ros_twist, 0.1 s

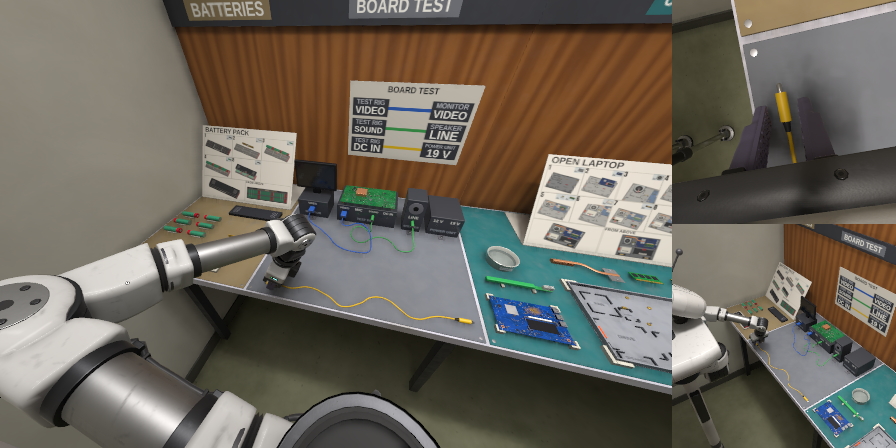R 586 276 24, -1 43 -90, 100 1 0, 27. Base. Camera 253 19 557, 74 17 -65, 22 -98 0

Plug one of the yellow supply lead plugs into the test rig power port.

twist: {linear: {x: 0.001, y: 0.002, z: -0.016}, angular: {x: 0.00, y: 0.00, z: 0.00}}
gripper: {position: 0.027}
cmd_vel: {linear: {x: 0.000, y: 0.000}, angular: {z: 0.00}}
